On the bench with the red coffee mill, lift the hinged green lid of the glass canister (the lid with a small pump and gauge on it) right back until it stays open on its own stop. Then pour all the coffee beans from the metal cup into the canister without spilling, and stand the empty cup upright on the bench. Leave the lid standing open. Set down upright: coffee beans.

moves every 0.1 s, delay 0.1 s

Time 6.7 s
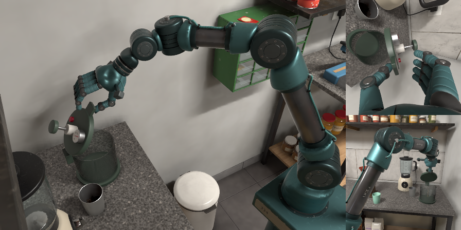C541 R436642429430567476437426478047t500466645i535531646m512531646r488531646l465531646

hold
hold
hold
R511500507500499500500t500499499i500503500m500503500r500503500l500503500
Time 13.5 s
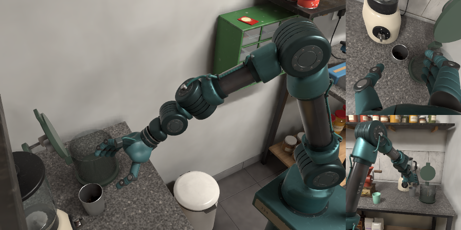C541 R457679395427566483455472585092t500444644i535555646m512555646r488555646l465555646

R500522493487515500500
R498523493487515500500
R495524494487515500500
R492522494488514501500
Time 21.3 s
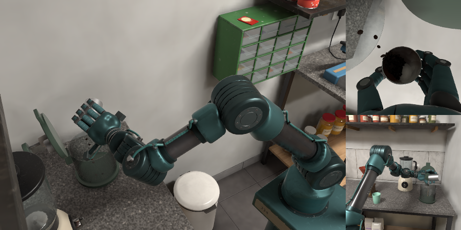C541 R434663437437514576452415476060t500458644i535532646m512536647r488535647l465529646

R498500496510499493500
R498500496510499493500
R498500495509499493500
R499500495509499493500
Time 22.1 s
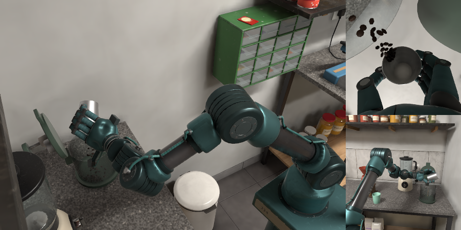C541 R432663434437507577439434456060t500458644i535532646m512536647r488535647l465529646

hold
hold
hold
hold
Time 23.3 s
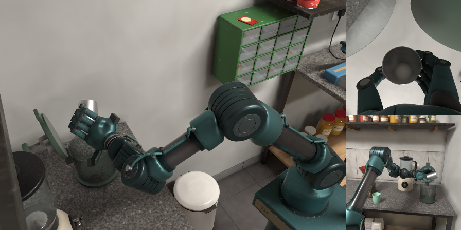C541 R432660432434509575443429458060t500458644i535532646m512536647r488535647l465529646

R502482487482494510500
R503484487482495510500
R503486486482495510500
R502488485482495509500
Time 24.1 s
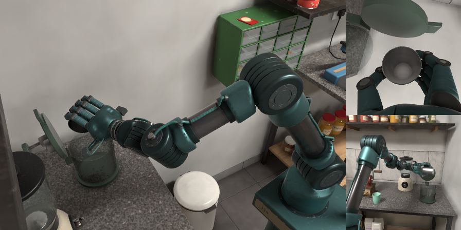C541 R434650421421522558468406492060t500458644i535532646m512536647r488535647l465529646

R503498484481497506500
R502501483480497505500
R502502483480497505500
R502505484480498504500
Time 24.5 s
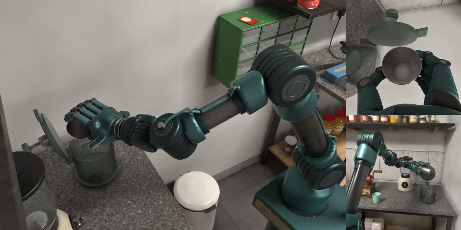C541 R435649414416529546477405519060t500458644i535532646m512536647r488535647l465529646

R502508483479498504500
R502510484479498503500
R503512484479499502500
R503514484480499502500
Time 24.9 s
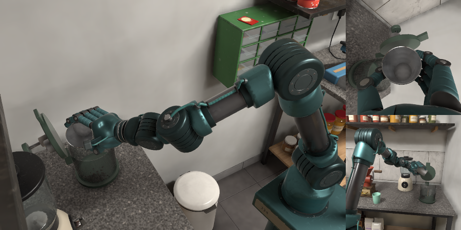C541 R436652407413536534482413545060t500458644i535532646m512536647r488535647l465529646

R502517484480499501500
R501519485479500500500
R502521486479501499500
R502524486479501499500
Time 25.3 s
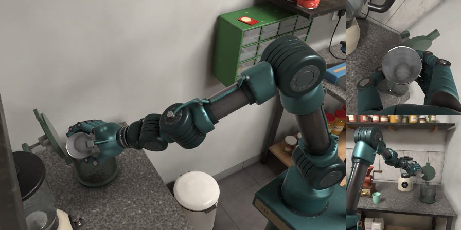C541 R437658400413543523483429569060t500458644i535532646m512536647r488535647l465529646

R502527487480501499500
R501529488480501498500
R501532489480501497500
R501534490480502496500
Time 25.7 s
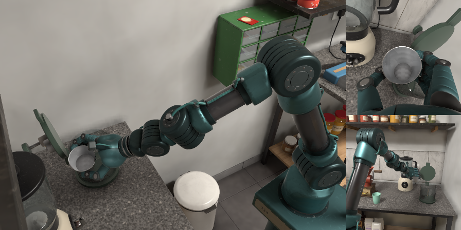C541 R437669395414549511483452586060t500458644i535532646m512536647r488535647l465529646

R501537491480503495500
R501539492480503494500
R501542495481503494500
R500543496482504494500
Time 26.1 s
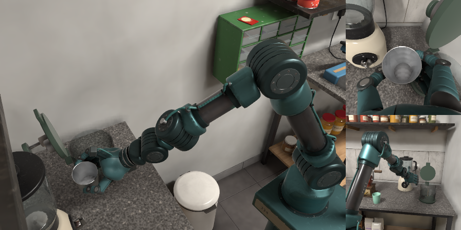C541 R438684390418557499485479597060t500458644i535532646m512536647r488535647l465529646

R500543497486503495500
R500539499492502496500
R501530500
R500521500499500500500
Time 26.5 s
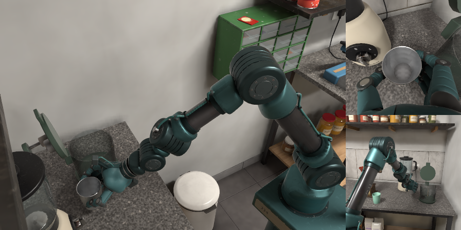C541 R438701389422561491488499599060t500458644i535532646m512536647r488535647l465529646

R500513500
R500510500
hold
R500502500
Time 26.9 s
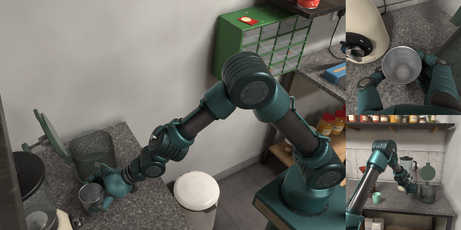C541 R438708389421561491488500599060t500458644i535532646m512536647r488535647l465529646

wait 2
Rt500518497i500492499m500490499r500491499l500494499
R500500500t500501500i500499500m500500501r500500501l500500501
Rt500499500i500501500m500501500r500501500l500501500
hold
Rt500500501i500501500m500501500r500501500l500501500
Rt500499500i500501500m500501500r500501500l500501500
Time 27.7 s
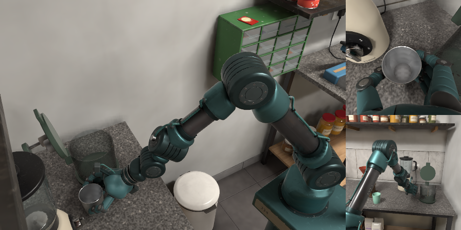C541 R438708389422561491488500599064t500455644i535533647m512538647r488537647l465530646

Rt500496500i500505500m500505500r500505500l500506500
R501499500t500492500i500513500m500509500r500509500l500514500
R506495501t500489500i500515500m500511499r500512500l500518500
R513488502500500499500t500488500i500515500m500511499r500512500l500518500
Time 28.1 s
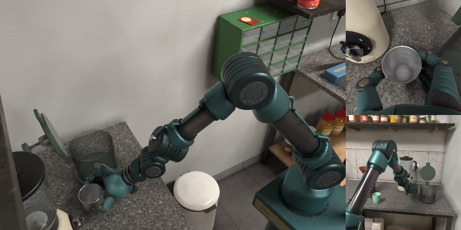C541 R438708389422561491488500599071t500452644i535538647m512542647r488541647l465536646

R523479503500500497500t500490500i500511500m500509500r500510500l500513500
R529472503500500494500t500494500m500506500
R533467503501500490500t500498500
R531467503502500486500t500501500
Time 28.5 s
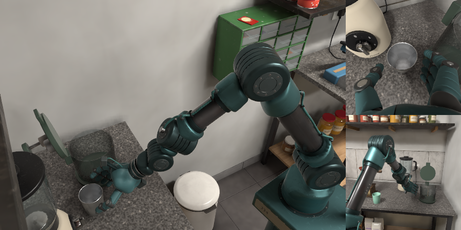C541 R446700390424564491488500599093t500442645i535553647m512553647r488553647l465553647

R526471503502500487500
R518479503501500491500
R509489501
R503495500500500498500
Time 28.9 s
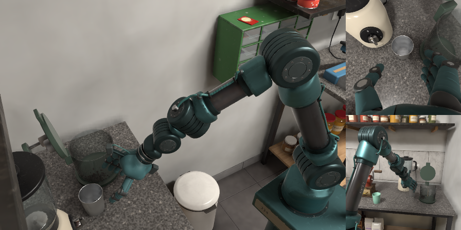C541 R456690391434575492488500599093t500443645i535554647m512554647r488554647l465554647

hold
hold
hold
hold
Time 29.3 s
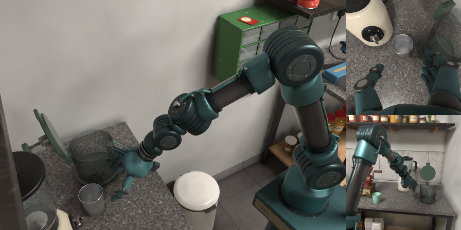C541 R458688391436577492488500599093t500443645i535554647m512554647r488554647l465554647

hold
hold
hold
hold
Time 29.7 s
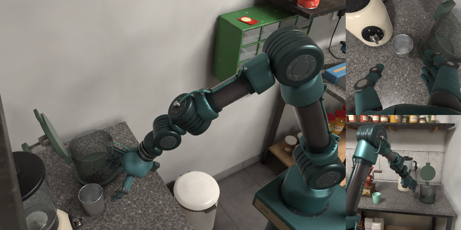C541 R458688391436577492488500599093t500443645i535554647m512554647r488554647l465554647

hold
hold
hold
hold
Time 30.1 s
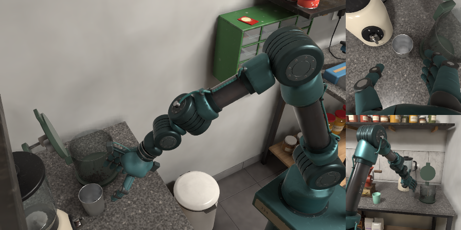C541 R458688391436577492488500599093t500443645i535554647m512554647r488554647l465554647

done
